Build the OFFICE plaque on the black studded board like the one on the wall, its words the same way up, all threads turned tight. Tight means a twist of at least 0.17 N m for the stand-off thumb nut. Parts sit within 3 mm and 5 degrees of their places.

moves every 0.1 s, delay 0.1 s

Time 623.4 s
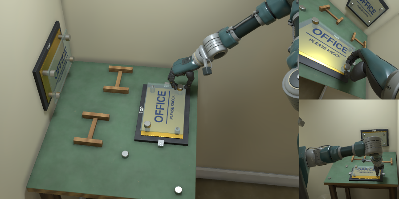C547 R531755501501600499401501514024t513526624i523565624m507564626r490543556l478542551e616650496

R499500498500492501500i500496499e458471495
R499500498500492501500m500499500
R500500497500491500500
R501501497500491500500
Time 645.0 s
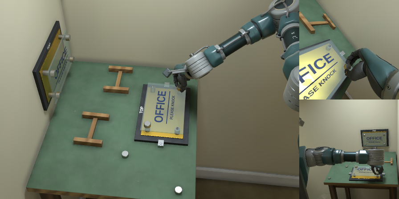C547 R531755501500600500475500597016t514532623i524563624m505563624r490540559l479540554e609671499

R500499501500504500500r500501498l500501498
R500500500500508500500
R500500500500519500500
R500500500501530500500r499501499l500501499
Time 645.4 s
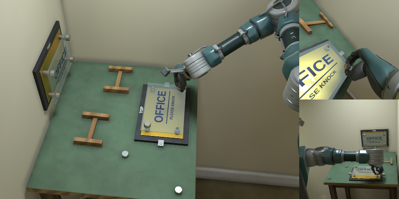C547 R531755501500600499482501598016t513532623i523563624m506563624r490541557l478541552e608671499

R500500500501537500500
R501500499500540500500t510531486m499484493r500502499
R501499499500542499500t513531486i498488496
R502499499500542499500t516531486
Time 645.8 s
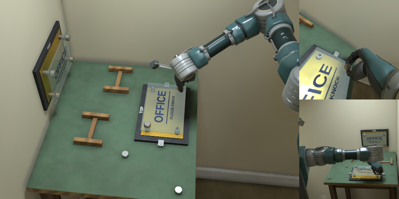C547 R530755502499600500529500596015t506533622i524562624m507564624r490542556l478542551e596672500

R501499499500542500500
R501499499500536500500t518530487i497487496
R499499500500521500500
Rt519528487i497485494m499489495r499500500
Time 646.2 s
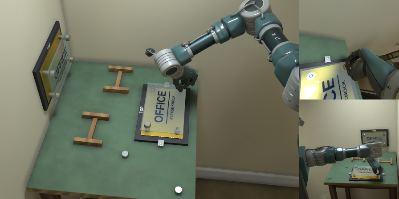C547 R531755501501600500575499566010t506536621i524563624m506560623r490543556l478542551e585672498

Rt520531486i496480493m499487495
hold
Rt513519493i497488496m500494498
Rt502503499i500498499m500501499
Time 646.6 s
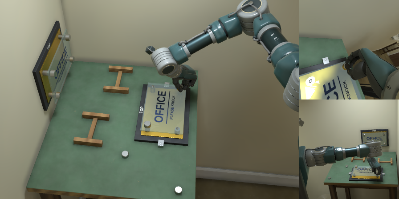C547 R532755501501600500579499561007t507537622i524563625m506555622r490543556l478542551e584671498

Rt500499500i500501500m500503500
Rt500499500i500502500m500503500
Rt501499500i500503500m500503500
Rt502498500i500503500m501503500
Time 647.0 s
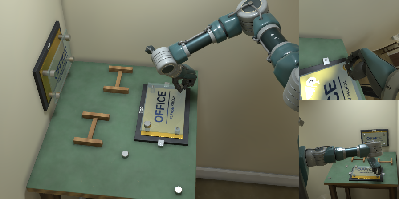C547 R531755501501600500580499561012t504535622i524564625m505559623r490543556l478542551e584671498

R498499500t505490501i500509500m501509501r501499502l501499502
Rt509481501i500517500m501518502r500499504l500499503
Rt511477501i500519500m501523501r500497504l501498506
Rt506487501i500509500m500514501r500500504
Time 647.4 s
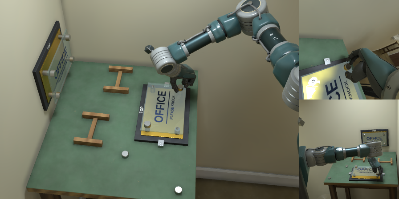C547 R530755502501600500579499561039t511521623i524577625m507573624r490542559l478541553e583671498

Rt502496501i499500501m500504501r500500504l500500503
Rm499498501r500500504l500500502
Rr500500502l500500502
Ri500499500m500499500r500500502
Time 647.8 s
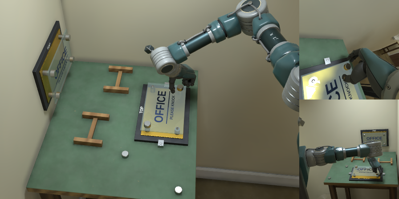C547 R530754502501600500579499561053t514513624i523581626m506581625r490541564l478540558e583671498

R500495496r500500502
R497485488500498500500t501500500l501500501
R489480476500492499500r500499501
R477485461500481499500
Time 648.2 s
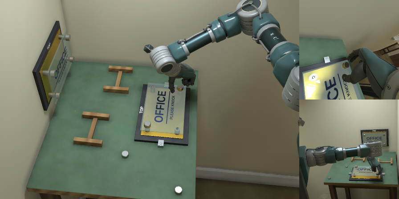C547 R529751499501600500578499563052t515513624i524580626m506581625r490541566l479540559e584671498

R466493450500470500500l500499500
R462498445500461501500e464497489
R462500445500455501500
R464500446500451500500
